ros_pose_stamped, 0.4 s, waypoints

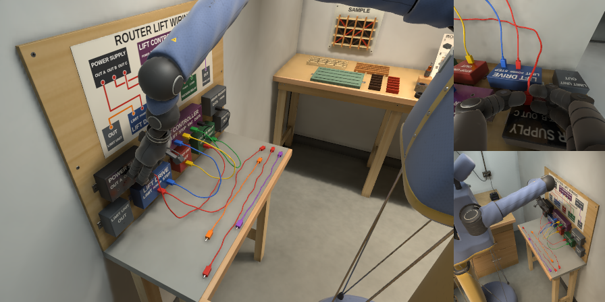R 821 172 216, 42 -12 -90, 6 99 -10, 6, tips 0 -17 158, 15 9 160, -15 13 162. Base. Camera 332 683 768, 33 -74 -58, -91 -41 0
pose: {position: {x: 0.8206, y: 0.1724, z: 0.2159}, orientation: {x: 0.018, y: 0.974, z: -0.058, w: 0.219}}
gripper: {position: 0.0057}
thumb: {thumb_x: 0.0000, thumb_y: -0.0174, thumb_z: 0.1582}
index: {index_x: 0.0152, index_y: 0.0086, index_z: 0.1601}
middle: {middle_x: -0.0152, middle_y: 0.0130, middle_z: 0.1618}
base: {forward: 0.0000, left: 0.0000, turn_left: 0.000}

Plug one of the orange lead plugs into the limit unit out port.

pose: {position: {x: 0.8243, y: 0.1721, z: 0.2153}, orientation: {x: 0.018, y: 0.974, z: -0.058, w: 0.218}}
gripper: {position: 0.0000}
thumb: {thumb_x: 0.0000, thumb_y: 0.0083, thumb_z: 0.1408}
index: {index_x: 0.0152, index_y: -0.0134, index_z: 0.1461}
middle: {middle_x: -0.0152, middle_y: -0.0140, middle_z: 0.1448}
base: {forward: -0.0001, left: -0.0002, turn_left: 0.000}
